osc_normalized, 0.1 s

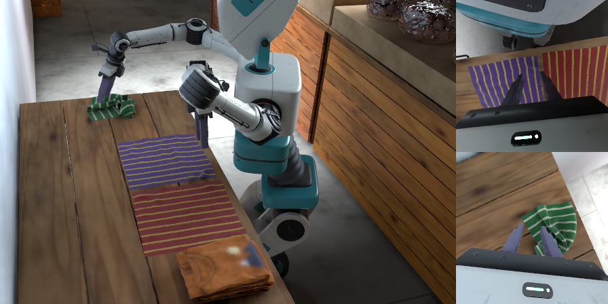R 681 -236 898, 33 -6 -94, -20 -98 0, 46. L 244 114 943, -8 -4 -100, -38 93 0, 45. Base. Camera 99 1638 1864, 3 -85 -53, -100 -7 6

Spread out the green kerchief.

[0.045, -0.011, -0.059, 0.001, -0.001, -0.017, 0.28, 0.000, 0.000, 0.000, 0.000, 0.000, 0.000, 0.29, 0.000, 0.000, 0.000]
